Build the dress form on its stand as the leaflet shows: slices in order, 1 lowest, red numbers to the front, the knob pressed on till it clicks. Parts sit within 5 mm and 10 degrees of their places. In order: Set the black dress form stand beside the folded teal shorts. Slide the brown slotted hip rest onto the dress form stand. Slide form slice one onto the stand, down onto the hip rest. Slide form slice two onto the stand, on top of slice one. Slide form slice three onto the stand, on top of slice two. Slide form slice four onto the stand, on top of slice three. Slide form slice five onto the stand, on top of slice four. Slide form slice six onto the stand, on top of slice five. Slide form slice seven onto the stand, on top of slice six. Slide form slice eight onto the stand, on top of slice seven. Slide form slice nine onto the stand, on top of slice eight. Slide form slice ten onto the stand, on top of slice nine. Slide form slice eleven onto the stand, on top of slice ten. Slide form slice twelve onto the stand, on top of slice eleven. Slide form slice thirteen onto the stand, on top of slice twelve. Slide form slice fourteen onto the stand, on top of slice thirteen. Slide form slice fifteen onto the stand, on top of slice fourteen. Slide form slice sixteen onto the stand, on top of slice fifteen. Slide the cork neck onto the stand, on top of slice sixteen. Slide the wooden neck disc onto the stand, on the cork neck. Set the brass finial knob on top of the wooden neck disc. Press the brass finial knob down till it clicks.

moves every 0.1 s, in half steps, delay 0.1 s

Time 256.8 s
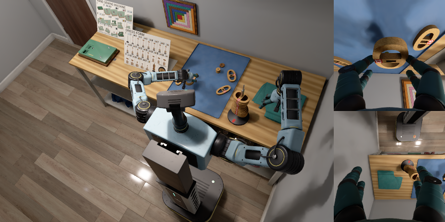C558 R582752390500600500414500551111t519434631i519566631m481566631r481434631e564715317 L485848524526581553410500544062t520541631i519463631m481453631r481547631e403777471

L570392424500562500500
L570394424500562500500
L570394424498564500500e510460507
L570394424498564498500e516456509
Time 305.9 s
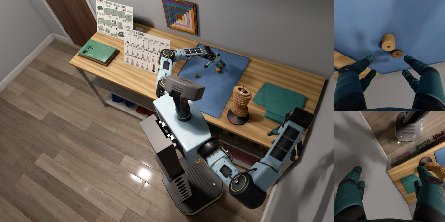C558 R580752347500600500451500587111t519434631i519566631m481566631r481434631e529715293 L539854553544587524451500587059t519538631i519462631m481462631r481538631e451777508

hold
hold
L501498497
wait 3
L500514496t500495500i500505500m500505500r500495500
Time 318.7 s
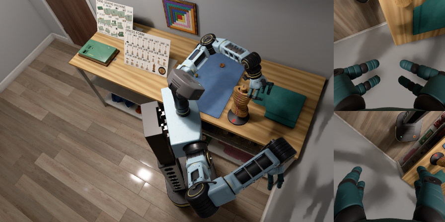C558 R556752318500600500487500599111t519434631i519566631m481566631r481434631e491715287 L577776419529586457580503560035t519526610i519474610m481474611r481526610e517752502

B502510451
B501508463
B500505477
hold
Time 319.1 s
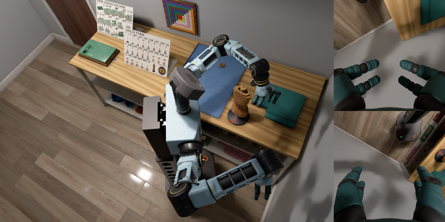C558 R546753310500600500501500600111t519434631i519566631m481566631r481434631e475715289 L581776407523586454587503549035t519526610i519474610m481474611r481526610e534752497

hold
hold
hold
hold
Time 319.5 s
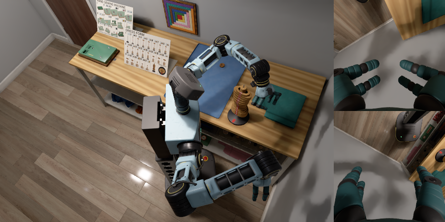C558 R545753310500600500501500600111t519434631i519566631m481566631r481434631e473715289 L580776406523586454587503549035t519526610i519474610m481474611r481526610e535752497

hold
hold
hold
hold
L492498525502494501500
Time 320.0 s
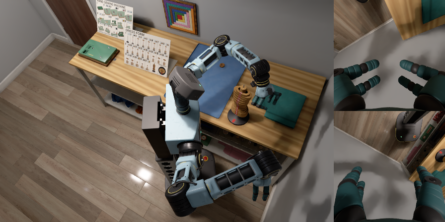C558 R545753310500600500501500600111t519434631i519566631m481566631r481434631e473715289 L580776406523586454587503549035t519526610i519474610m481474611r481526610e535752497

L482496554503488504500
L471492588504480505500
L463492616506474505500
L458490636507470508500
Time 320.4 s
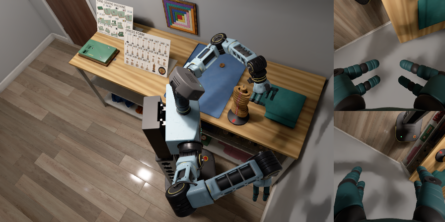C558 R545753310500600500501500600111t519434631i519566631m481566631r481434631e473715289 L578776415525587457584504555035t519526610i519474610m481474611r481526610e531753501

L454490643509468509500
L455490645509466509500
L455492645511466510500
L455490645510466512500
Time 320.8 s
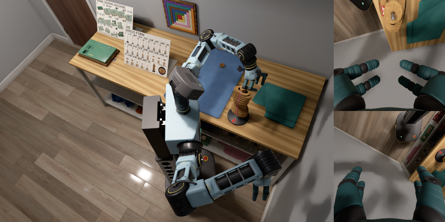C558 R545752310500600500501500600111t519434631i519566631m481566631r481434631e473715289 L571774438528589465572504569035t519526610i519474610m481474611r481526610e517754513

L452490646510466512500
L452490646510466512500
L452492646511466510500
L454494647511466510500
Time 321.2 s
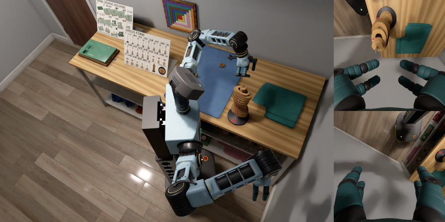C558 R545752310500600500501500600111t519434631i519566631m481566631r481434631e474715289 L564773461529592474558505581035t519526610i519474610m481474611r481526610e501757521

L455498645511466510500
L458512645510464512500
L461528642508464511500
L467550636507464513500e423524501
